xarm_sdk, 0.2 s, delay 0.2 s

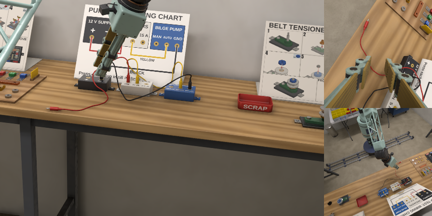R 1015 44 148, 20 42 -89, 86 36 36, 36. Camera -375 -324 586, 92 11 -37, 14 -99 7
arm.set_servo_cartesian([1015.4, 43.7, 148.1, 157.9, -16.7, 119.1])
arm.set_gripper_position(172)

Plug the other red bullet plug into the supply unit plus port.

arm.set_servo_cartesian([976.9, 97.4, 118.1, 163.4, -35.5, 115.0])
